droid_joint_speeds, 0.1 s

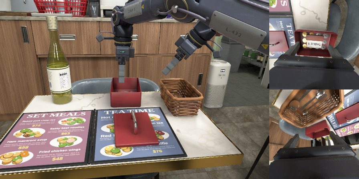R joints -39 50 -4 92 -51 20 49, 541 123 964, 52 28 -81, -48 88 0, 110. L joints 5 67 12 35 -34 79 -119, 685 245 915, 2 3 -100, 82 -58 0, 102. Torso joints 530. Camera 64 668 1163, 73 -57 -38, -61 -79 2

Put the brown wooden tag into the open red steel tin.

[0.01, 0.00, 0.00, 0.00, 0.00, 0.00, 0.00, 0.00, 0.10, -0.61, 0.27, 0.86, -0.19, -0.09, 0.30, 0.08, 0.001]
